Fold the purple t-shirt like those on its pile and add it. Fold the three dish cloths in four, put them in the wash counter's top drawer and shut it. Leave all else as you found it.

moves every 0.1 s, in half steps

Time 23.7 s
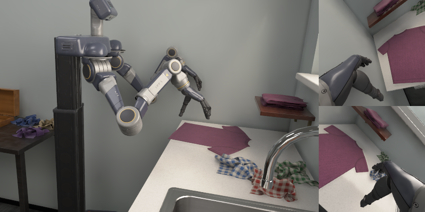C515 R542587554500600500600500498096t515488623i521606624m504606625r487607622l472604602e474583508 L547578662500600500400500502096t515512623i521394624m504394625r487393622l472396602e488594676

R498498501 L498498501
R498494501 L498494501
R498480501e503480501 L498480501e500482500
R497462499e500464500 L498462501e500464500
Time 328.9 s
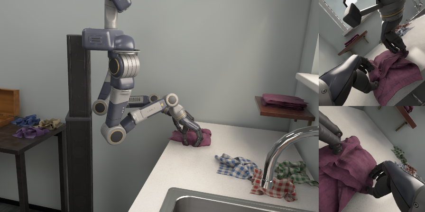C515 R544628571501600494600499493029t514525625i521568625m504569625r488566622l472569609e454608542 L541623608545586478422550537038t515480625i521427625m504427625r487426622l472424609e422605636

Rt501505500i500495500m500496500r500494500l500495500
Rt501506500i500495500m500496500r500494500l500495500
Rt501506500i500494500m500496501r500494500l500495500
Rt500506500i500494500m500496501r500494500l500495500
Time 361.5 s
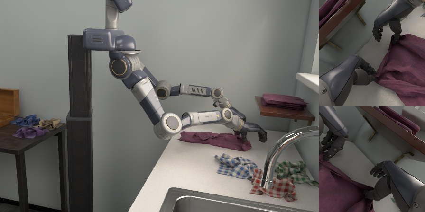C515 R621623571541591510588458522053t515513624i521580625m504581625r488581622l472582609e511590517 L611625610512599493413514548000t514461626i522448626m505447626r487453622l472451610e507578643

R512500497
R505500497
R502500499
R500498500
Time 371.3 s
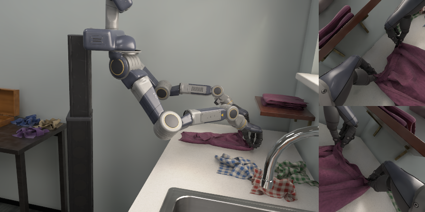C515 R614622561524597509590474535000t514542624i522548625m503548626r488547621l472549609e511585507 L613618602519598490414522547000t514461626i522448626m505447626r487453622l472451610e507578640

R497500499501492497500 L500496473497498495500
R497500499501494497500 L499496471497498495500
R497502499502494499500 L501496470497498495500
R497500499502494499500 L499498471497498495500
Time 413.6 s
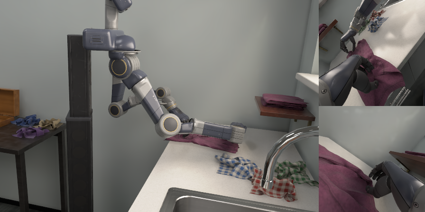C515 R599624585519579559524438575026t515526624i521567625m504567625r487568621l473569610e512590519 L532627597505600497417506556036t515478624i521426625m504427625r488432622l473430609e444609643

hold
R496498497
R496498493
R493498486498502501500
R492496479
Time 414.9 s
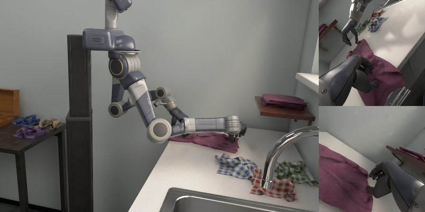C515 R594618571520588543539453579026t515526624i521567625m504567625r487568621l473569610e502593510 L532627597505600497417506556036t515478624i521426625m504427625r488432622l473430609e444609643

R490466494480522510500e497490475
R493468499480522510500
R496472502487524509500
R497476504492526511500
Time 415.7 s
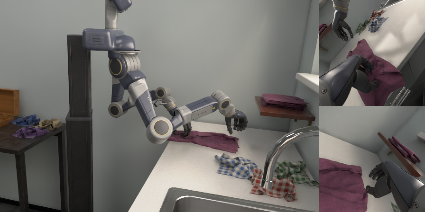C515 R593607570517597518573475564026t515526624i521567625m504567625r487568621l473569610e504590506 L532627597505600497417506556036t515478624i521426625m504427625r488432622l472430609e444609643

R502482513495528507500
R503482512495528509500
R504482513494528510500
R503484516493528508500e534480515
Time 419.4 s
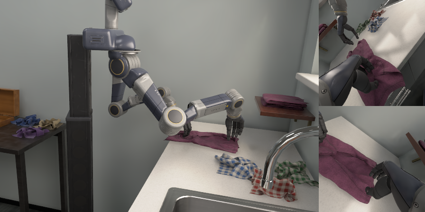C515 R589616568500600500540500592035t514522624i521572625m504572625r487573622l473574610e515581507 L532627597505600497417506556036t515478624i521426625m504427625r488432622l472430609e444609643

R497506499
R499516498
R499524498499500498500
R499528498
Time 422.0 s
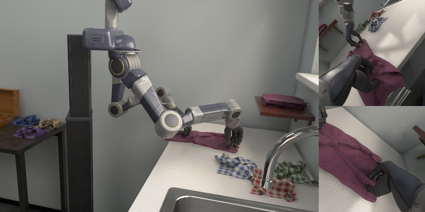C515 R589627566502600499541500591018t515530624i521563625m504563626r487563622l472566610e512585509 L532627597505600497417506556036t515478624i521426625m504427625r488432622l473430609e444609643

Rt500504500i500495500m500494500r500495500l500494500
Rt500504500i500495500m500494500r500495500l500494500
Rt500504500i500495500m500494500r500495500l500494499
Rt500504500i500495500m500494500r500495500l500494499
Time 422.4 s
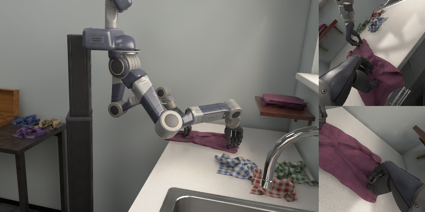C515 R589627566502600499541500591006t515535624i521557626m504555626r487557622l472558609e512585509 L532627597505600497417506556036t515478624i521426625m504427625r488432622l472430609e444609643

Rt500504500i500495500m500494500r500495500l500494500
Rt500505500i500494500m500494499r500495500l500495500
Rt500505500i500494499m500495499r500495500l500495500
Rt499505500i500494498r500495500
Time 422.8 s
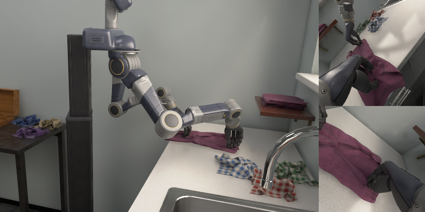C515 R589627566502600499541500591000t516538625i521552626m504548626r487551622l472551609e512585509 L532627597505600497417506556036t515478624i521426625m504427625r488432622l472430609e444609643

Rt499507499
Rt500508499
Rt502517494i498492497m500496498
Rt504531485i497483493m501492496
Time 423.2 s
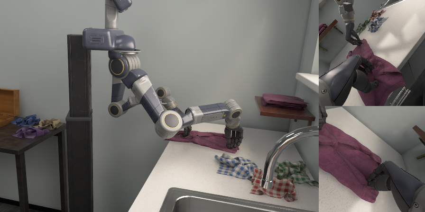C515 R589627566502600499541500591000t514541626i522552626m504547625r487547622l472549609e512585509 L532627597505600497417506556036t515478624i521426625m504427625r488432622l472430609e444609643

Rt506541475i497476488m502489493
Rt506535478
Rt506532480
Rm502490494
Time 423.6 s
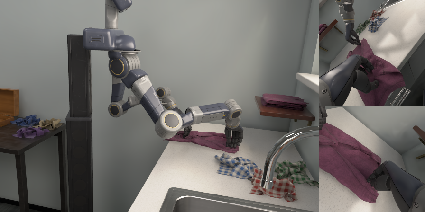C515 R589627566502600499541500591000t513552621i522548625m503546624r487547622l472549609e512585509 L532627597505600497417506556036t515478624i521426625m504427625r488432622l473430609e444609643

hold
R497498499502500499500t507528482
Rm501489494
hold
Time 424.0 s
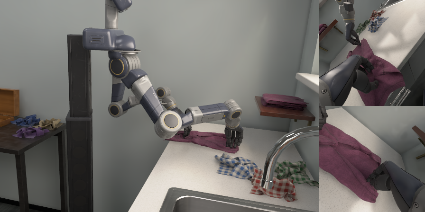C515 R589627566502600500541499591000t514553621i522549625m504546625r487547622l472549609e511585509 L532627597505600497417506556036t515478624i521426625m504427625r488432622l472430609e444609643

R498500501
hold
Rt507527482
hold
R497500499
R497500499500498500500
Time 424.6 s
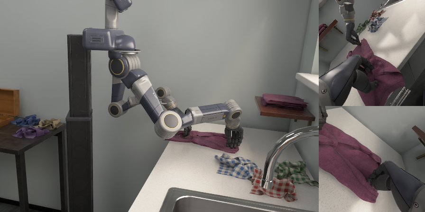C515 R589627566502600500541499591000t513554620i522548625m503546625r487547622l472549609e511585509 L532627597505600497417506556036t515478624i521426625m504427625r488432622l473430609e444609643

hold
hold
hold
R499494503498500501500
R501490506496500502500e513488496
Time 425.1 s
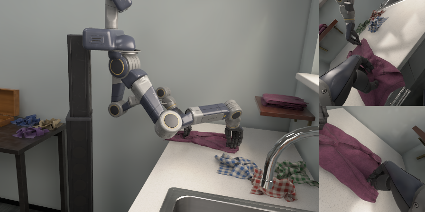C515 R589627566501600500540500592000t513554620i522548625m503546625r487547622l472549609e512585509 L532627597505600497417506556036t515478624i521426625m504427625r488432622l472430609e444609643

R502486508495502503500
R502484508495502503500
R503482510495500504500
R502482508495500504500
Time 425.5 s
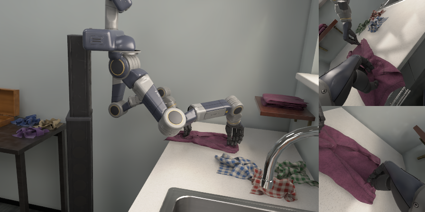C515 R590624567499600496541504591000t513554620i522548625m503546625r487547622l472549609e515582509 L532627597505600497417506556036t515478624i521426625m504427625r488432622l472430609e444609643

R500486509496500502500
R501490506496500502500
R499494503t502491504i499501500m501504500r500504500l501504500
Rt501490503i500502501
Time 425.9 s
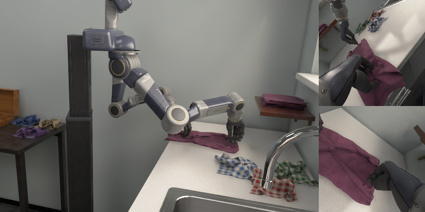C515 R590622569497600493541507591000t513553621i522550625m503547625r487548622l472550609e518580510 L532627597505600497417506556036t515478624i521426625m504427625r488432622l472430609e444609643

Rt500491502i501501500r500503500l500503500
Rt500495500i500497499m500501500
Rt499493501i500498500m500502501
Rt498494501i501499500m499502501
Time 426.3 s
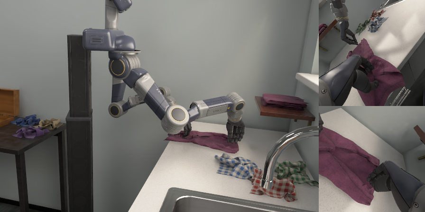C515 R590622568497600493541507591000t514551620i523551626m504547624r487551622l472553609e518580509 L532627597505600497417506556036t515478624i521426625m504427625r488432622l472430609e444609643

R497496499t498490502i501502501m499506502r500504500l499504501
R496494495502500499500t498479503i501514503m498515503r500508500l499511501
R496490487505498497500t497471502i501518503m499524503r500519501l500515500
R493488481507496496500t498474501i500520501m500519501r500514500l501515499
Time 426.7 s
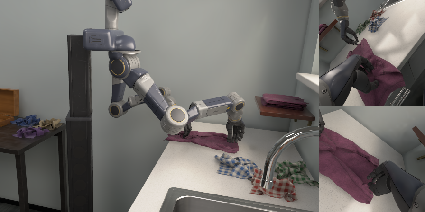C515 R590621567498600495540505591013t512533622i525561628m502561627r487561622l471563610e517580508 L532627597505600497417506556036t515478624i521426625m504427625r488432622l472430609e444609643

R493488477507496496500t500487500i500508499m501511499r500509499
R493490477507496496500i499509499r500505499l501507500
R493492477509496496500t501499501i498504498r500504500
R493496477509496496500t501500501m501501500l500502500
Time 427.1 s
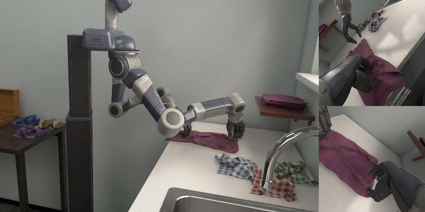C515 R589619562501600501537498593038t512520622i523573627m503572626r487571621l473574609e513582505 L532627597505600497417506556036t515478624i521426625m504427625r488432622l472430609e444609643

R494500478507496496500t501501501i498500499
R494504478507498496500t501501501
R494510478507498496500t501501501i499499500
R493518481505498496500
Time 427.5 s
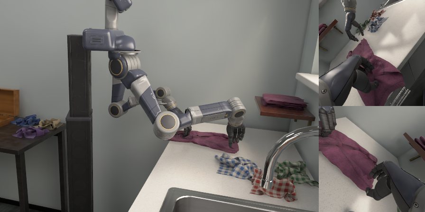C515 R588620557504600507535492593037t513521624i521573626m504572626r487572622l473575609e509585504 L532627597505600497417506556036t515478624i521426625m504427625r488432622l473430609e444609643

R495522489503498496500t502501501i500499499
R496522495
R497520499502500499500
R498520501
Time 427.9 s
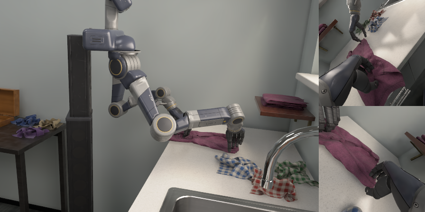C515 R588625555505599509534489593035t515522624i521572625m504572626r487572622l473575609e506587504 L532627597505600497417506556036t515478624i521426625m504427625r488432622l472430609e444609643

R499516503
R499510503
R498504501
hold
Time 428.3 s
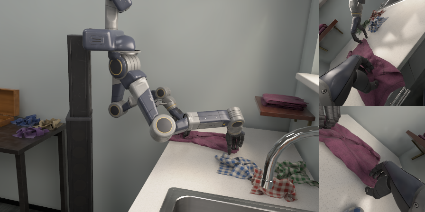C515 R588627556505599510534489593035t515522625i521572625m504572626r487572622l473575609e506588505 L532627597505600497417506556036t515478624i521426625m504427625r488432622l472430609e444609643

hold
hold
Rt500499500
R496502502
hold
R498502501t500499500
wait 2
Rt500501500i500497500m500497500r500497500l500498500
Rt500504500i500495500m500494500r500495500l500495500
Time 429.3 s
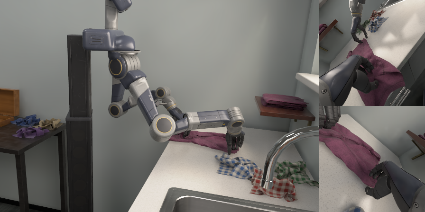C515 R588628556505599509534489593033t515522624i521570625m504571626r487571622l472574609e506588505 L532627597505600497417506556036t515478624i521426625m504427625r488432622l472430609e444609643

R499502503i500495500r500495500l500495500
R498502505498500501500t500504500i500495500m500494499r500495500l500495500
Rt500504500i500495500m500494500r500495500l500495500
R498502505t500504500i500495500m500494500r500495500l500495500
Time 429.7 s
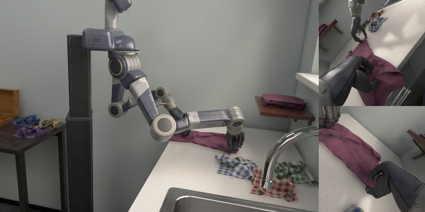C515 R588628556505600508534491593023t515525624i521564626m504563626r487564622l472567609e507588505 L532627597505600497417506556036t515478624i521426625m504427625r488432622l472430609e444609643

R498502505500498500500t500505500i500494500m500495500r500495500l500495500
Rt500505500i500494500m500494500r500495500l500495500
R500502504498500501500t500505500i500494500m500494500r500495500l500495500
R500502504t500506500i500494500m500494500r500495500l500495500
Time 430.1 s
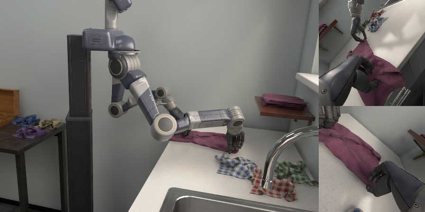C515 R588628556504600507534492594011t515530625i521557626m504556626r487558622l472560609e507587505 L532627597505600497417506556036t515478624i521426625m504427625r488432622l473430609e444609643

R498502505t500506500i500494500m500494500r500495500l500495500
R498504505t500506500i500494500m500494500r500495500l500495500
R498504505498500501500t500507500i500493499m500494500r500495500l500495500
R498506505t500508499m500495499r500494500l500495500
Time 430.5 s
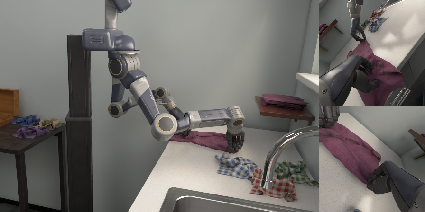C515 R588628557504600506534493594000t514534626i522550626m504549626r487551622l472554609e508587505 L532627597505600497417506556036t515478624i521426625m504427625r488432622l472430609e444609643

Rt500509499r500495500l500494500
R498506505t501510499i499498499
R498506505500498500500t502517495i499492497m501496498
Rt504532486i498484493m501492496
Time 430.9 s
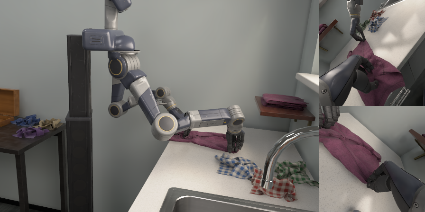C515 R588628557504600506534493594000t514536626i522549625m504547626r487547622l472549609e508587506 L532627597505600497417506556036t515478624i521426625m504427625r488432622l473430609e445609643

R499506503500500500500t506544475i496477488m501488493
Rt506545475
hold
R497502504500500500500
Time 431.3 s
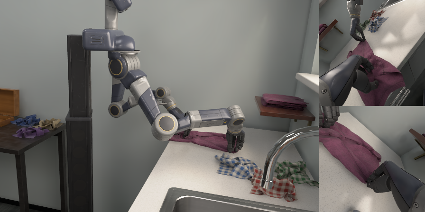C515 R589628557504600506534493594000t515537625i522549625m505547625r487547622l472549609e508587506 L532627597505600497417506556036t515478624i521426625m504427625r488432622l472430609e445609643

R498498505496500502500
R499492507493500504500
R500484509488500503500
R501480511487500504500
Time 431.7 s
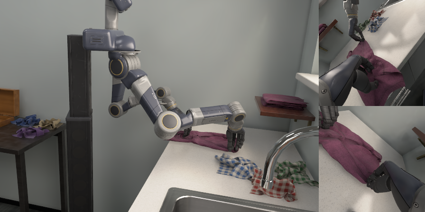C515 R589626558501600499534500594000t515537625i522549625m505547625r487547622l472549609e511585506 L532627597505600497417506556036t515478624i521427625m504427625r488432622l472430609e444609643

R503478510487500506500m500488493
R502480508489500505500
R499484507491500504500
R498488505493500504500
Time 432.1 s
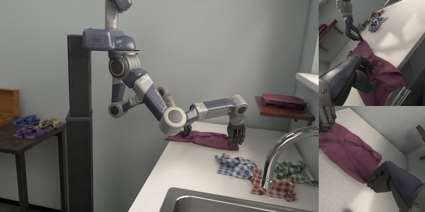C515 R589622559497600491534509594000t515538625i522549625m504546625r487547622l472549609e515581507 L532627597505600497417506556036t515478624i521426625m504427625r488432622l473430609e444609643

hold
hold
hold
R500494504496500502500
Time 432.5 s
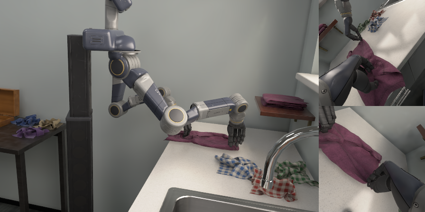C515 R589622559497599490534510594000t515538625i522549625m504546625r487547622l472549609e516580507 L532627597505600497417506556036t515478624i521426625m504427625r488432622l472430609e444609643

R501490511490500503500
R503486516485500505500
R504486522481502507500
R506486526477502507500
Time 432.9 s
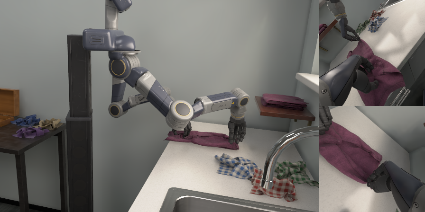C515 R590619563492597478534523591000t515539625i522550625m504546625r487547622l472549609e522575510 L532627597505600497417506556036t515478624i521426625m504427625r488432622l472430609e444609643

R504490527476500510500
R505496524478500509500
R505500524480500505500
R504506522483500506500
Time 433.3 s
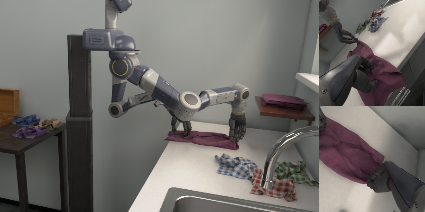C515 R592619567487592463532540586000t515539625i522550626m504546625r487547622l472549609e529568519 L532627597505600497417506556036t515478624i521426625m504427625r488432622l472430609e444609643

R505512524483500506500
R505516524483500506500
R503518521485500505500
R503514514490500503500
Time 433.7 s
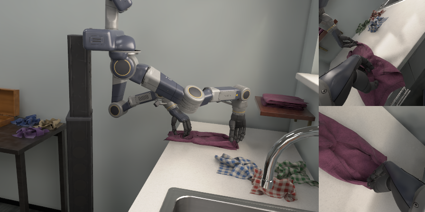C515 R593622571482586452530551581000t515539625i522550626m504546625r487547622l472549609e534564530 L532627597505600497417506556036t515478624i521426625m504427625r488432622l473430609e444609643

R500510509494500501500
R498504505
hold
hold
hold
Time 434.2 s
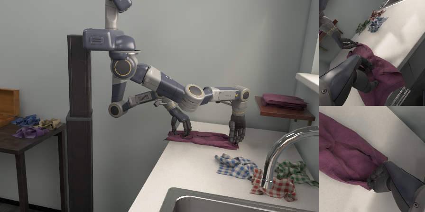C515 R593623572482585450530553580000t515539625i522550626m504546625r487547622l472549609e534563533 L532627597505600497417506556036t515478624i521426625m504427625r488432622l472430609e444609643

R498502501
R498504505504498498500
R499504507505498497500
R499504507508500498500
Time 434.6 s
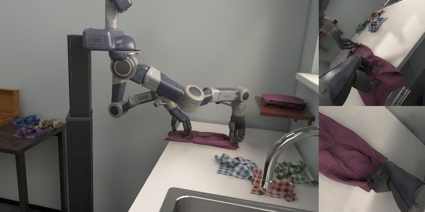C515 R593624573483587453529550581000t515539625i522550626m504546625r487547622l472549609e534564532 L532627597505600497417506556036t515478624i521426625m504427625r488432622l473430609e444609643

R498504505506500499500
R498504505505500497500
hold
hold
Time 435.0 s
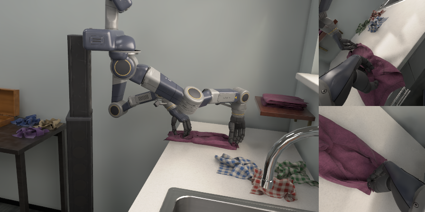C515 R594625574484588456530547583000t515539625i522550626m504546625r487547622l472549609e533565531 L532627597505600497417506556036t515478624i521426625m504427625r488432622l473430609e444609643

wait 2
R497498499502500499500t506540477m502490494
R497498499505500497500t504529485i497486493m501497496r500505500l499505501
R497498499510500497500t501506496i499504500m500511500r499515501l499513501
R496496500512500497500t501488500i499513500m501518501r500517500l499518501e494506478
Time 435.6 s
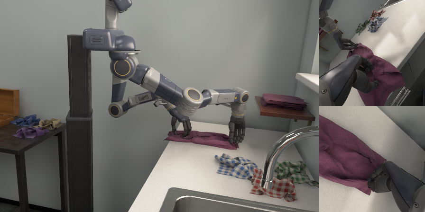C515 R594625574485590459530543585000t514541624i522554626m503550624r487553622l471554610e532567529 L532627597505600497417506556036t515478624i521426625m504427625r488432622l473430609e444609643

R497496499513500496500t501484501i499516500m501514500r501511499l501515499
R497496499515500495500t500484501i499513499m501513500r501508499
R497498499514500493500t500493500i500506499m500506500l501504499
R496498500514500493500t500499500i500500499
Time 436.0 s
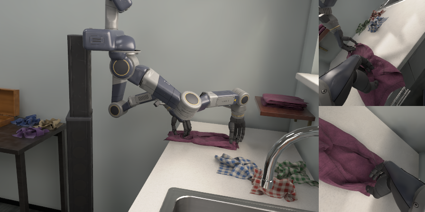C515 R594625575489594469532533589027t515526624i521568625m504567625r488567621l472569609e530569523 L532627597505600497417506556036t515478624i521426625m504427625r488432622l472430609e444609643

R496496502515500495500
R498496501513500496500
R499498498510500497500
R497498499507500496500
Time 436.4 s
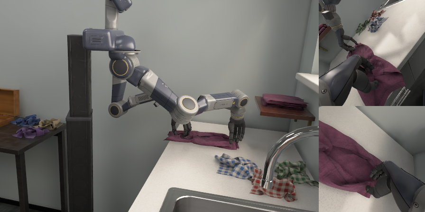C515 R594624575492597478533523592026t515526624i521567625m504568625r488568621l472570609e527573520 L532627597505600497417506556036t515478624i521426625m504427625r488432622l472430609e444609643

R498498501504500498500
R498498501
hold
hold
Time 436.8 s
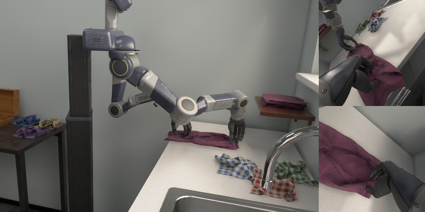C515 R594624575493598480533521592026t515526624i521567625m504568625r488568621l472570609e526573519 L532627597505600497417506556036t515478624i521426625m504427625r488432622l472430609e444609643

R497500504502500499500
R498500505505500497500
R501500511510500497500
R501500515515500495500
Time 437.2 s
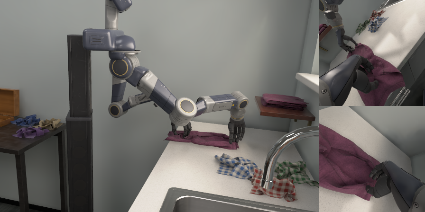C515 R594625577494599486533515593026t515526624i521567625m504568625r488568621l472570609e526574519 L532627597505600497417506556036t515478624i521426625m504427625r488432622l473430609e444609643

R500502518521500492500
R500500518522502491500
R500492513517508494500
R499482512509516496500
